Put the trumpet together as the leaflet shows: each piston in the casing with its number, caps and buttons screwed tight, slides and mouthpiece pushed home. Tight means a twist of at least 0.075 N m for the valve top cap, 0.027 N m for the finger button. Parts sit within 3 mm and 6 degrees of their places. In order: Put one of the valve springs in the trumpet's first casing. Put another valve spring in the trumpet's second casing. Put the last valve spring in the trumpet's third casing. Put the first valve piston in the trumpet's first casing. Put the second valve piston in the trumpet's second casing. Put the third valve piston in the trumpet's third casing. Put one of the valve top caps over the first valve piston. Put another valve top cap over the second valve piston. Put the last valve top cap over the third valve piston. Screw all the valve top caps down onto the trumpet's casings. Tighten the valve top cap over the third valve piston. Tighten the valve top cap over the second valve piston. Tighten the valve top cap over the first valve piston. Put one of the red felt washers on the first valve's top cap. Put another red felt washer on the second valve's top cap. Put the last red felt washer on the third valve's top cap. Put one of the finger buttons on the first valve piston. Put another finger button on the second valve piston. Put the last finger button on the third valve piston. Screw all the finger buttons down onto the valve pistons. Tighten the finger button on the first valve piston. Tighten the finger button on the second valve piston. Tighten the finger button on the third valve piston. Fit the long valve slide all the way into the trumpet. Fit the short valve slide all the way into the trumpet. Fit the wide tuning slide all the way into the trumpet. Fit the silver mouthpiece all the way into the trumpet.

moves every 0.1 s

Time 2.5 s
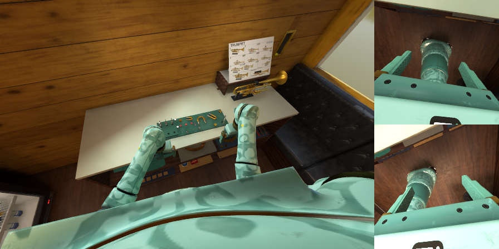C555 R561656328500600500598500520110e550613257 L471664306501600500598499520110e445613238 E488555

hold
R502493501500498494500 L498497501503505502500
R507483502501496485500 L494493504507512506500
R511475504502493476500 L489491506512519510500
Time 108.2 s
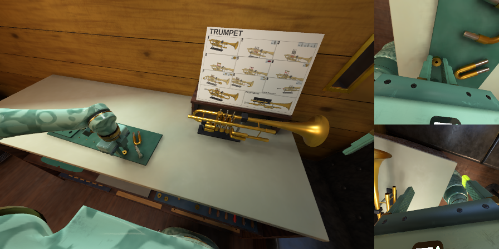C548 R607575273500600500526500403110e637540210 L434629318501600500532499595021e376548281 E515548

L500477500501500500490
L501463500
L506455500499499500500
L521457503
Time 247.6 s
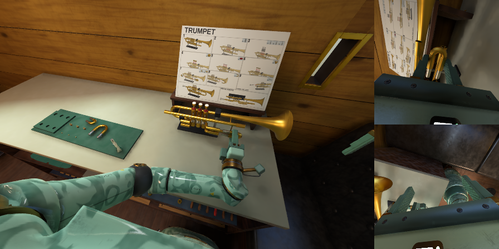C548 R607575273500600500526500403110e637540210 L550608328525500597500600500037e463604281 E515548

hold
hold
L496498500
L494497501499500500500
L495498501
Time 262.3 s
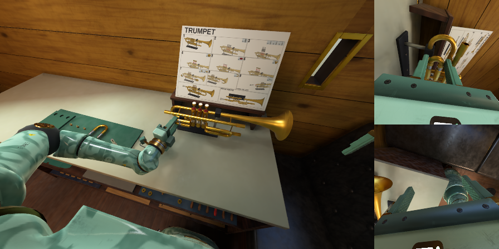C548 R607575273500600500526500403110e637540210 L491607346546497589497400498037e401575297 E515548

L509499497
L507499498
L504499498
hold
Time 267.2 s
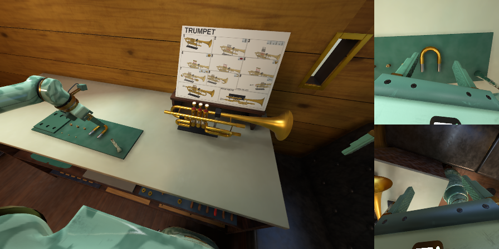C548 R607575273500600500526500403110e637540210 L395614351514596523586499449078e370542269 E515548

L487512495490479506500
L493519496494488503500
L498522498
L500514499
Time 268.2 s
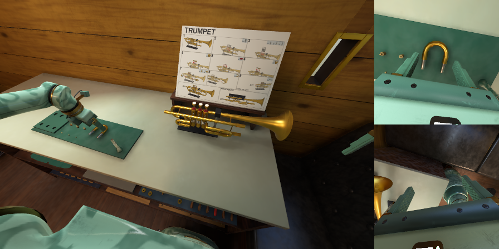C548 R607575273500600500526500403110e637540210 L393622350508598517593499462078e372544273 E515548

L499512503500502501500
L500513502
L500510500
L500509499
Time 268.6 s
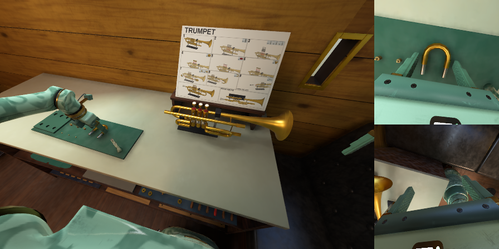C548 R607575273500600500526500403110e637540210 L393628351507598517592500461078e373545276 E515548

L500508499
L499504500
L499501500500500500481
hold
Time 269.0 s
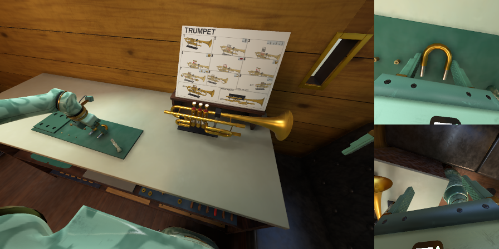C548 R607575273500600500526500403110e637540210 L393630351507598517592500461067e373545276 E515548

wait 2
L500498500
L500488500
L503477501501500498500
L514472509505502492500
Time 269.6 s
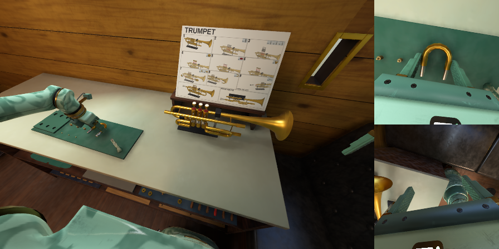C548 R607575273500600500526500403110e637540210 L393625351508598518592499461067e372544275 E515548

L528474518510505484500
L541479528515507477500
L550483533519507472500
L555484535522504472500e505504510
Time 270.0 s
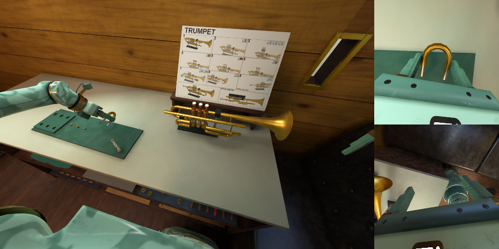C548 R607575273500600500526500403110e637540210 L409616362539586533585480451067e373545276 E515548

L558484535524501474500
L560484531523498478500
L560487523522495482500
L560491512519492486500
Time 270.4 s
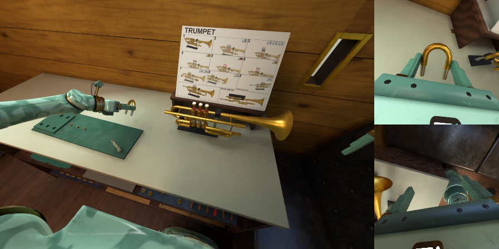C548 R607575273500600500526500403110e637540210 L435609374562554557577471444067e376549281 E515548

L559496498516491491500
L553501480512492497500
L547505464508495501500
L540506454504500505500
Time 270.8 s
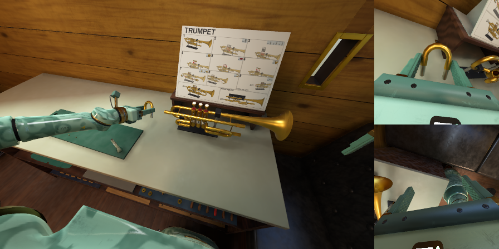C548 R607575273500600500526500403110e637540210 L457610367558538572582475448067e378557281 E515548

L535508449502504509500
L535509448502508512500
L537507449503511513500
L541505451505513513500
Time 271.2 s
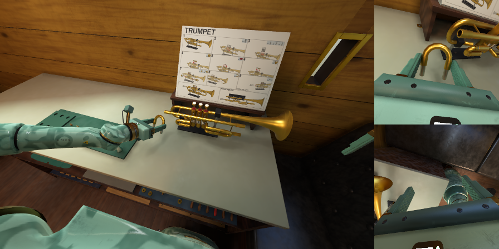C548 R607575273500600500526500403110e637540210 L472613345558544568579491439067e379558283 E515548

L544504454507514514500
L548502460509516514500e524514525
L552499464511517514500e532516530
L555498469514517514500e541519531
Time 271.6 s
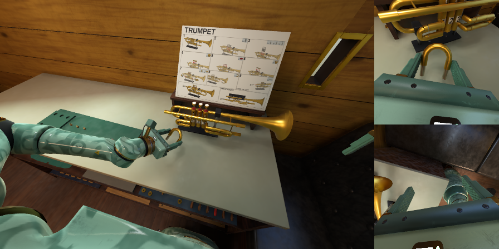C548 R607575273500600500526500403110e637540210 L493613327563548561562516423067e389564292 E515548

L557497473516516513500e549522530
L558496477518514512500e555521529
L558496480519513512500e561520525
L559495484521511512500e565519520
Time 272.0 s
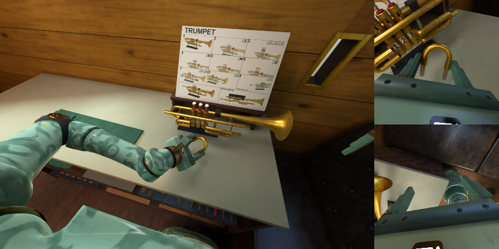C548 R607575273500600500526500403110e637540210 L518613317567545559539547421067e412573305 E515548

L560493487524509512500e570518513
L559492492526505512500e572516506
L559491496528502512500e574513499
L558489501529499513500e573510492
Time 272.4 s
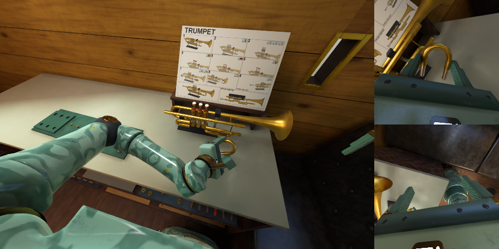C548 R607575273500600500526500403110e637540210 L544609313565532569521580443067e443580308 E515548

L556487506530496513500e571505486
L550486511530492513500e568502480
L544486515530489513500e563500476
L531490517523490510500e546497479
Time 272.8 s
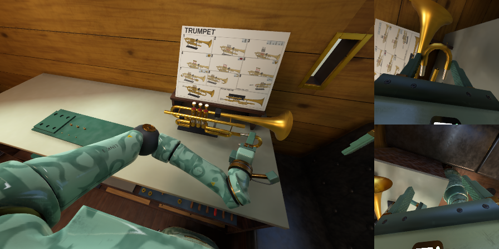C548 R607575273500600500526500403110e637540210 L566604317552509585507599486067e473581300 E515548

L519495518515493507500e529495486
L506501519507497503500e512495496
L499505519502499501500
L497504513
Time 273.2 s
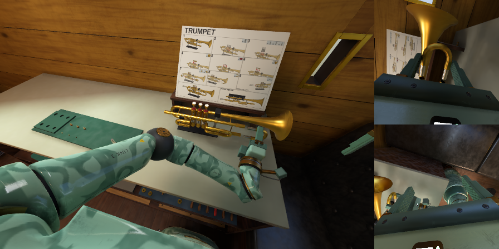C548 R607575273500600500526500403110e637540210 L571603324546499589501600500067e480579297 E515548

L498501505
hold
hold
L498500499501499500500
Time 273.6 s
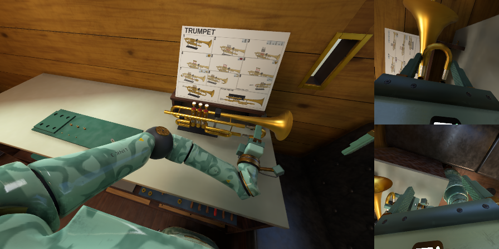C548 R607575273500600500526500403110e637540210 L571604325546500589500600500067e480579297 E515548

L498499499
hold
L499499499
hold
hold
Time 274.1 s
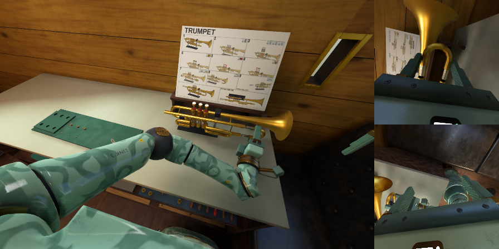C548 R607575273500600500526500403110e637540210 L570604325545499589500600501067e480579297 E515548

L498499500
L497498500
L497498500
L496499501
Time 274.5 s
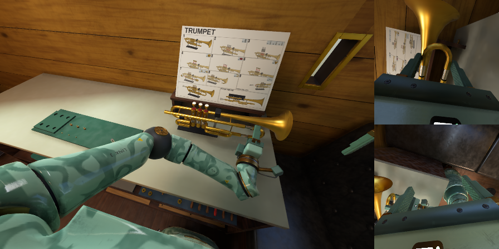C548 R607575273500600500526500403110e637540210 L569603325545499589500600501067e479579298 E515548

L496500501501500500500
L496499501
L497499500
hold
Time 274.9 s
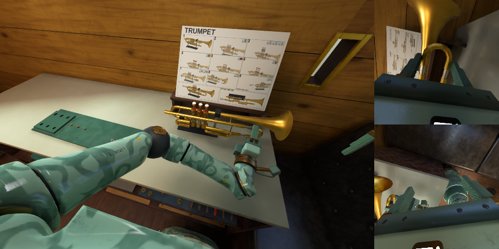C548 R607575273500600500526500403110e637540210 L568603326545499589500600501067e477579298 E515548

hold
L494500501
L489500502
L487499503
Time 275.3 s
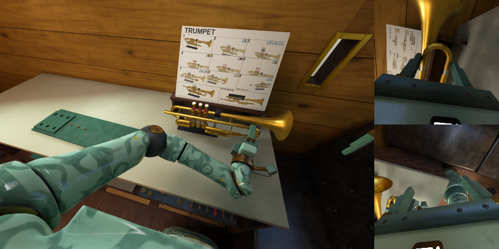C548 R607575273500600500526500403110e637540210 L565603326545499589500600501067e475580299 E515548

L489499503
L491499502
L493500501
L495500501
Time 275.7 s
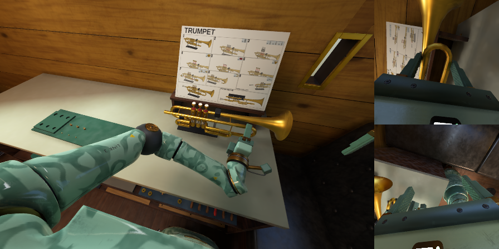C548 R607575273500600500526500403110e637540210 L562603327546499589500600501067e471580301 E515548

hold
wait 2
L497499501
L498500500500499500517
hold
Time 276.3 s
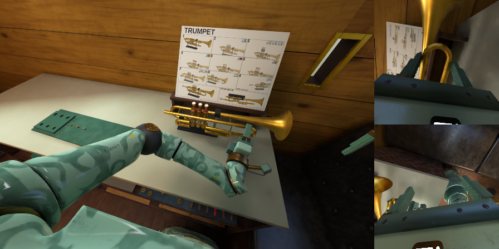C548 R607575273500600500526500403110e637540210 L562603327546499589500600501075e471580301 E515548

hold
L500499500
L500499499e502498501
L496499491e499501500
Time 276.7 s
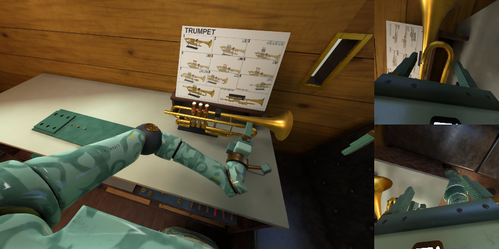C548 R607575273500600500526500403110e637540210 L562603327545499589500600501084e472580301 E515548

L489500484499501501500e491504501
L479500483494508506500e474493515
L470499487489515512500e458474530
L459498492486520517500e445452537
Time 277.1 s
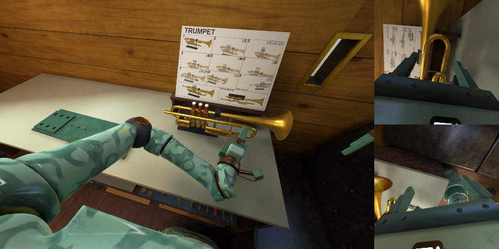C548 R607575273500600500526500403110e637540210 L555603321552507585494600496084e461576308 E515548

L450497495485524520460e436431535
L444495499486524520460e432420524
L441494503489523518460e430421509
L440493506493522515484e423441492
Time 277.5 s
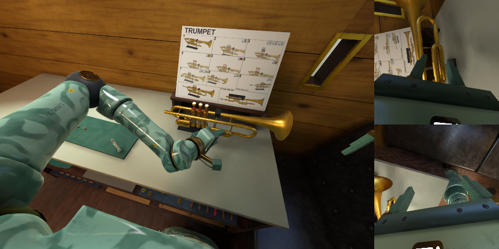C548 R607575273500600500526500403110e637540210 L530602320572542556459590485044e433545318 E515548

L441492508497521511500e414467477
L441490509502521506500e414485464
L440489509506521502500
L439490507510520500500
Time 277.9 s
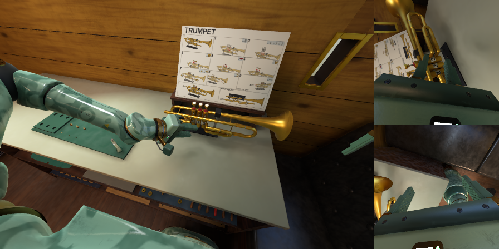C548 R607575273500600500526500403110e637540210 L508599324579550536447585499035e397535304 E515548

L440491506513520499500
L439492504515519500500
L437494502517518501500e458519440
L436497501518517502500
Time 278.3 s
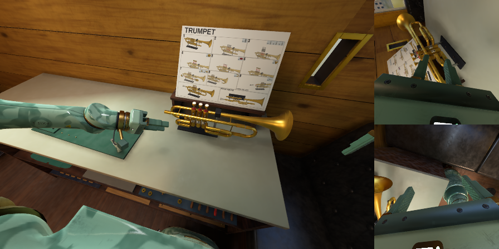C548 R607575273500600500526500403110e637540210 L479594327588543521452581535035e375540280 E515548

L435499500519516503500
L437499499521516502500
L439501498522516501500
L443504497523514500500
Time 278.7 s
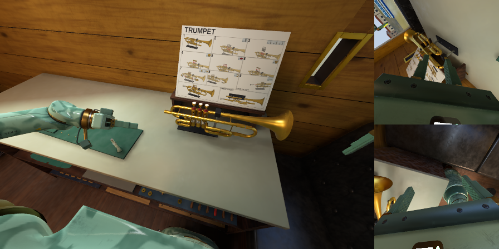C548 R607575273500600500526500403110e637540210 L452594327590540513462563567035e367544261 E515548

L448507496523513499500
L451512495524513499500e498499494
L455515495524513499500e500496502
L460519494524512499500e501496509
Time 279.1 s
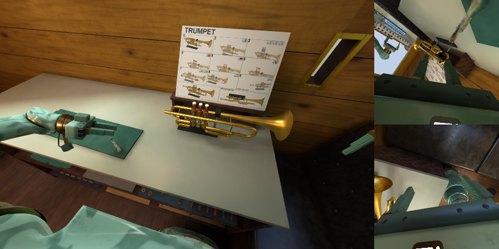C548 R607575273500600500526500403110e637540210 L431599325593535509478535591035e366545257 E515548

L466524494524512500500
L472529494523512501500
L480532495521511502500
L493529497514507502500
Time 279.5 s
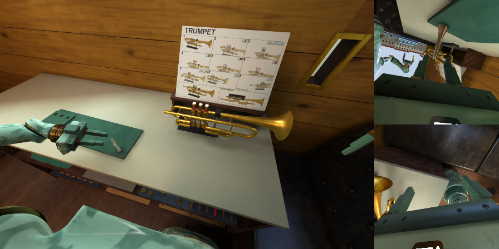C548 R607575273500600500526500403110e638540210 L419612323594533504494503600035e368545265 E515548

L505523499
L506513500
L502504500
hold
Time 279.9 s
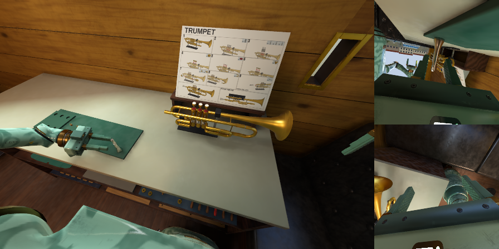C548 R607575273500600500526500403110e637540210 L420618322594533504497498600035e370546270 E515548

hold
L507502500
L515505500
L516505499499500500500
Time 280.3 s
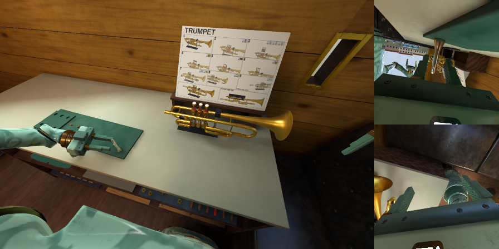C548 R607575273500600500526500403110e637540210 L423619322594534504497498600035e371547271 E515548

L513504499
L511504500500500501500
L509503500
L505501500e500503499
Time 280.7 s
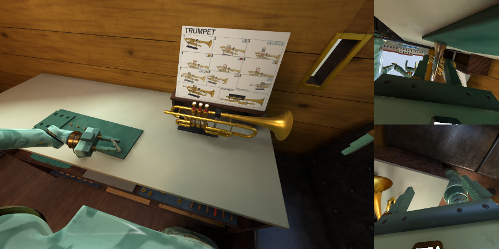C548 R607575273500600500526500403110e637540210 L428621322594534504497499600035e371547272 E515548

L501500500500500500472
hold
hold
hold
L500498500
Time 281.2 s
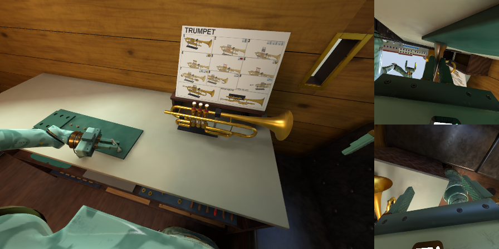C548 R607575273500600500526500403110e637540210 L429621322594534504497499600012e371548272 E515548

L501489499
L502480501500501501500
L510479508499507508500
L519482516498514516500
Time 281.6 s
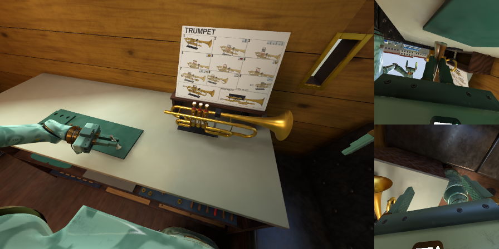C548 R607575273500600500526500403110e638540211 L431615324592539500501499600012e370546270 E515548

L525486523498517524500
L526489526499517529500
L525489526501514532500
L524488524503511533500
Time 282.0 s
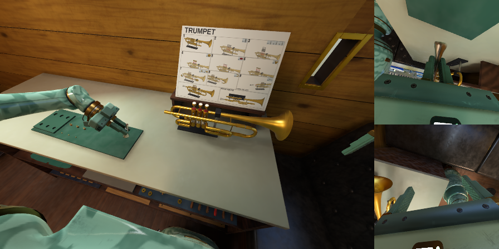C548 R607575273500600500526500403110e637540210 L441609334567572479524506597012e377542283 E515548

L521487523505509534500e531474539
L519487522506507534500
L518487521509505534500
L517487520511504534500
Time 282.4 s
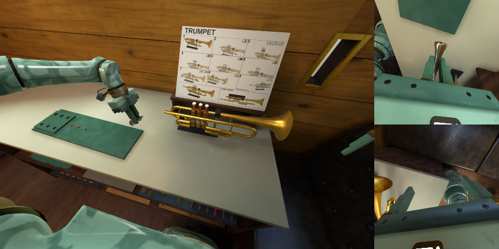C548 R607575273500600500526500403110e637540210 L450604344522596483530510595012e392531300 E515548

L517488519513502533500
L518489519514501532500
L519492517514500527500
L520496513512500520500e545493516
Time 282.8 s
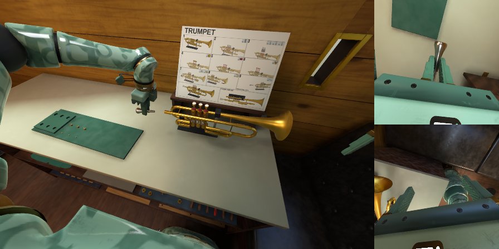C548 R607575273500600500526500403110e637540210 L458600352477597503528503596012e415520311 E515548

L519501507507500512500
L516503501
L509501499
hold
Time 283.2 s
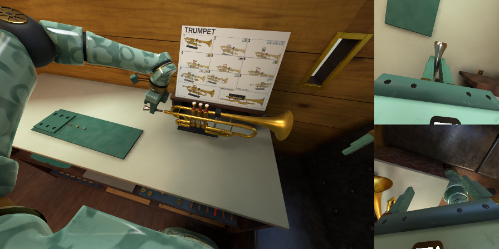C548 R607575273500600500526500403110e637540210 L465600354467594509527500596012e425520314 E515548

L500500499
hold
hold
L501500499
L503500498501500500500
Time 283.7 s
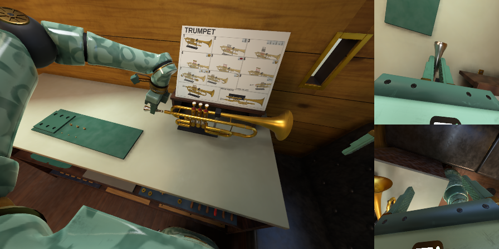C548 R607575273500600500526500403110e637540210 L465600354467594509527500596012e425520314 E515548

L504499498
L504499499
L503499499
L503499498
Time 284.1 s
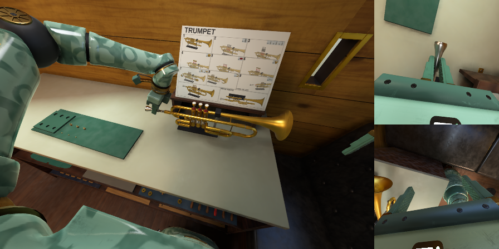C548 R607575273500600500526500403110e637540210 L467600353467594510527499596012e426520314 E515548

L504499498
L504499498
hold
hold
L501499499
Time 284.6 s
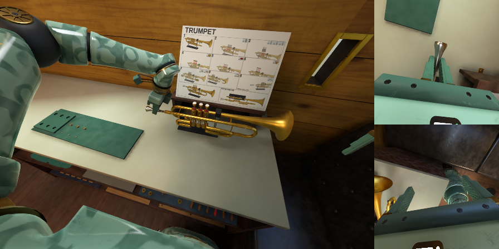C548 R607575273500600500526500403110e638540210 L467600353467594510527499596012e427520314 E515548

L499499500
L496499501
L494499501
L495500500
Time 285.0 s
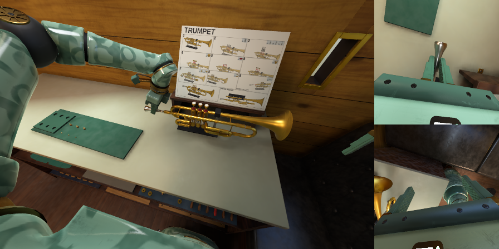C548 R607575273500600500526500403110e637540210 L465600353467594510527499596012e425520314 E515548

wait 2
L500499500
hold
L500498500
L501497499499500500500
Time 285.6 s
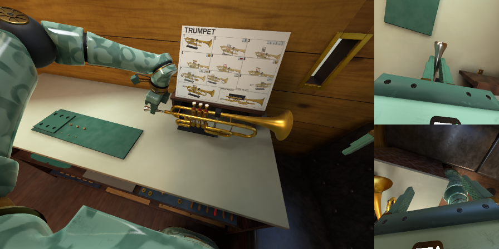C548 R607575273500600500526500403110e637540210 L465600354467594510527499596012e425520314 E515548

hold
hold
hold
L502500499
L504500499
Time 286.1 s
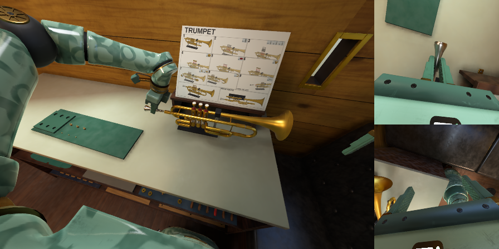C548 R607575273500600500526500403110e637540210 L466600353467594509527500596012e425520314 E515548

L504500499
L504499498
L504499498501500499500
L503499498
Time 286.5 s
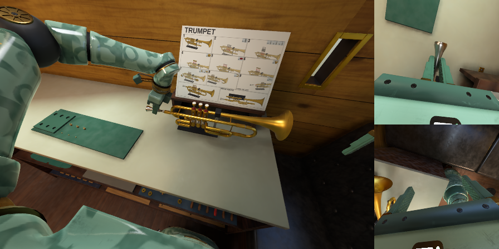C548 R607575273500600500526500403110e637540210 L468600353468594509527500596012e426520314 E515548

hold
hold
L506499498
L510499497
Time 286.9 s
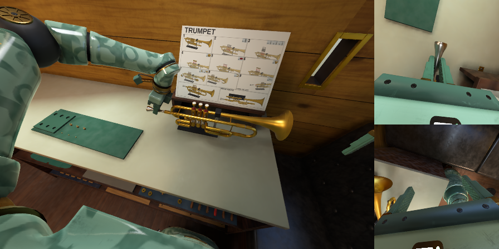C548 R607575273500600500526500403110e638540210 L469600352468594510527499596012e427520314 E515548

L511499497
L510499497
L508499497
L506499498
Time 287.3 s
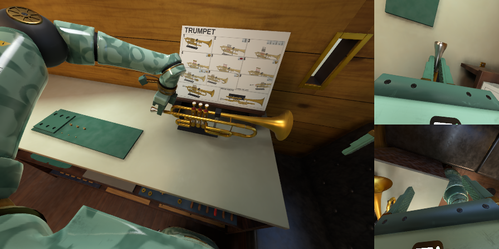C548 R607575273500600500526500403110e637540210 L473600351468594510527499596012e430520315 E515548

L504499499
hold
L503499499500500500500
hold
